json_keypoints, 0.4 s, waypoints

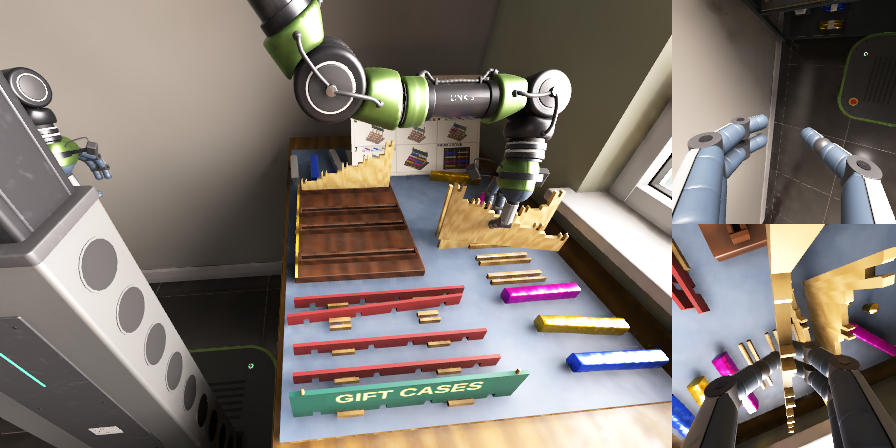R 60 -756 130, 17 -5 -98, 95 -24 18, 2, tips 0 -9 144, 12 10 146, -12 10 146. L 303 140 111, 42 -11 -90, -91 -2 -42, 36, tips 0 27 146, 12 -26 147, -12 -26 147. Base. Camera -401 -386 523, 77 -7 -64, -9 -100 1
{"right": {"points": [39.4, -749.6, 248.6, 49.0, -753.5, 128.5, 70.0, -758.9, 132.4], "thumb": [0.0, -9.3, 143.9], "index": [11.5, 9.9, 146.3], "middle": [-11.5, 9.9, 146.3]}, "left": {"points": [252.1, 153.1, 219.4, 277.3, 139.4, 99.6, 327.7, 140.7, 123.0], "thumb": [0.0, 27.1, 145.9], "index": [11.5, -25.6, 146.7], "middle": [-11.5, -25.6, 146.7]}, "base": [0.0, 0.0, 0.000]}

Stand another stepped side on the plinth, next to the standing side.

{"right": {"points": [36.6, -669.4, 260.1, 62.6, -694.6, 145.3, 76.7, -706.6, 152.9], "thumb": [0.0, 21.2, 123.3], "index": [11.5, -16.9, 131.8], "middle": [-11.5, -17.0, 131.8]}, "left": {"points": [252.2, 153.1, 219.5, 277.2, 139.2, 99.6, 328.0, 140.6, 123.1], "thumb": [0.0, 27.3, 146.0], "index": [11.5, -25.9, 146.8], "middle": [-11.5, -25.9, 146.8]}}
